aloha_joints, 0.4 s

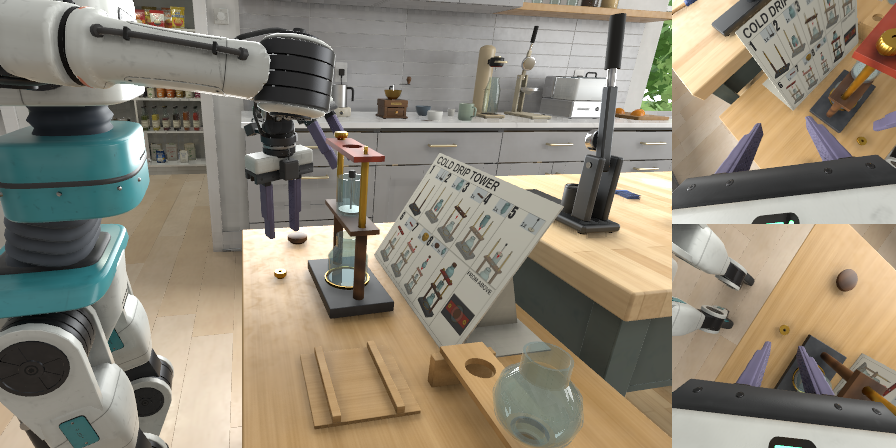R joints 84 17 -99 104 -100 75 -22, 389 7 130, 4 10 -99, 93 35 7, 48. L joints 80 51 -80 103 -104 62 8, 572 168 239, 43 -33 -84, -69 -72 -7, 80. Torso joints 396. Base. Camera 245 -810 448, 29 89 -35, 95 -30 3
[1.397, 0.898, -1.390, 1.798, -1.811, 1.085, 0.136, 0.63, 1.469, 0.304, -1.729, 1.822, -1.746, 1.308, -0.390, 0.38, 0.396, 0.000, 0.000, 0.000]

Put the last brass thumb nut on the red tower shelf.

[1.297, 0.970, -1.390, 1.855, -1.991, 0.961, 0.418, 0.63, 1.393, 0.124, -1.817, 1.604, -1.768, 1.307, -0.633, 0.38, 0.397, 0.000, 0.000, 0.000]
